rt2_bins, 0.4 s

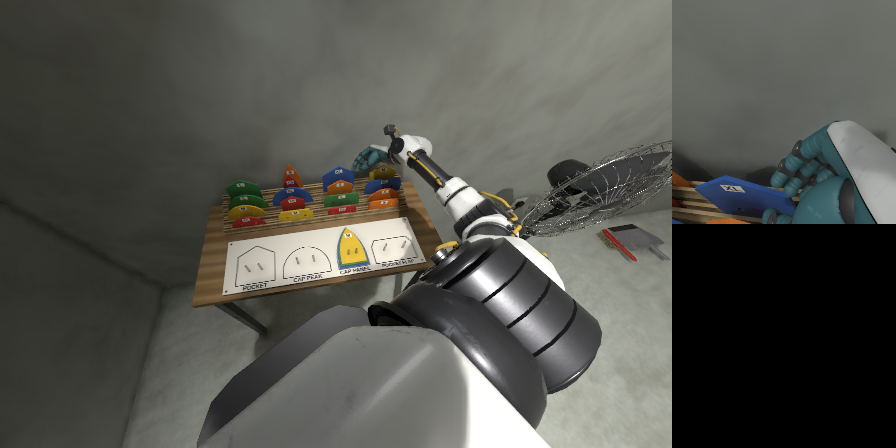R 517 -499 175, 33 67 -66, 84 -54 -12, 18, tips 15 30 124, 21 63 125, 4 63 125, -12 63 122, -28 66 109. Base. Head -37 55. Camera 51 -50 727, 46 -34 -82, -60 -80 0

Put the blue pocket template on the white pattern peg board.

0 144 137 105 103 105 134 208 128 128 128 128 128 128 128 128 128 128 128 128 128 128 128 128 128 128 128 128
